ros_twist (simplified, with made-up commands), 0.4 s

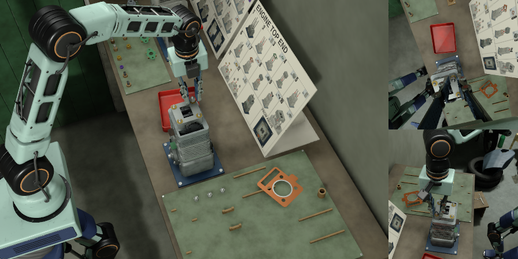R 498 173 256, 1 0 -100, 100 -2 1, 21. Base. Camera 258 -830 1469, 14 58 -80, 95 -31 -7

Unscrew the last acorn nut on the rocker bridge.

twist: {linear: {x: -0.002, y: 0.000, z: 0.000}, angular: {x: 0.00, y: 0.00, z: -2.26}}
gripper: {position: 0.021}
cmd_vel: {linear: {x: 0.000, y: 0.000}, angular: {z: 0.000}}
